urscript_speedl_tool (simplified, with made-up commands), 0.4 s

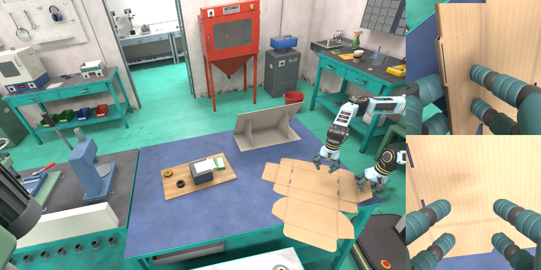R 522 843 774, -4 100 -1, -84 -3 53, 37, tips 19 -28 130, 19 26 130, -19 26 130, -19 -26 130. L 666 901 673, -22 97 11, -86 -25 44, 0, tips 19 3 129, 19 -11 129, -19 -10 129, -19 4 129. Base. Camera 936, -8 58 81, 99 13 0

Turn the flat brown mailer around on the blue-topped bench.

right: speedl(in_tool([-0.060, -0.054, -0.004, -0.10, 0.09, 1.37]), a=5)
right: rq_move(177)
right: set_thumb([0.000, -0.017, 0.006])
right: set_index([0.000, 0.034, 0.012])
right: set_middle([0.000, 0.032, 0.012])
right: set_ring([0.000, -0.030, 0.012])
left: speedl(in_tool([0.115, -0.055, -0.013, 0.00, -0.14, 0.60]), a=5)
left: rq_move(255)
left: set_thumb([0.000, 0.000, 0.000])
left: set_index([0.000, 0.000, 0.000])
left: set_middle([0.000, 0.000, 0.000])
left: set_ring([0.000, 0.000, 0.000])
set_base([0.000, 0.000, 0.000])
